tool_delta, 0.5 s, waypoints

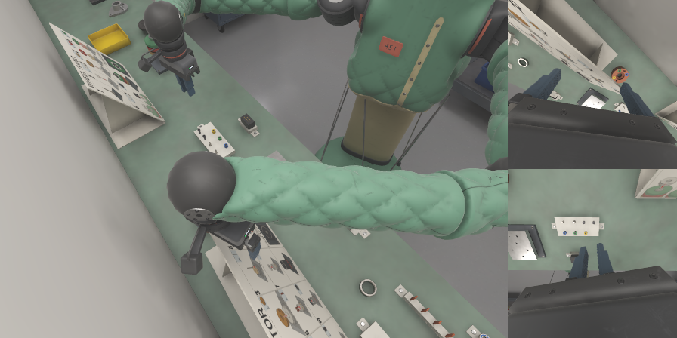R -237 591 646, 0 100 0, -76 0 65, 18. L -90 532 178, 0 100 1, -86 0 51, 110. Base. Camera 809, -6 85 52, 100 7 0

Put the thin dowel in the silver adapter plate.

R544389639500500527500 L500500501500500500500 B500500500
